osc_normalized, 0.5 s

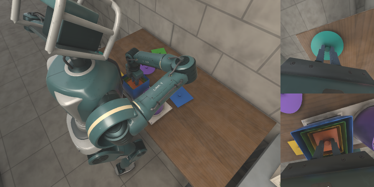R 277 106 87, 0 0 -100, 13 -99 0, 24. L 168 543 24, 0 0 -100, 93 -36 0, 17. Base. Camera 30 -425 811, 26 50 -83, 87 -49 -2

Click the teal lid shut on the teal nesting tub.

[0.001, -0.005, -0.031, 0.000, 0.000, 0.000, 0.56, 0.001, 0.001, 0.020, 0.000, 0.000, 0.000, 0.79, 0.000, 0.000, 0.000]
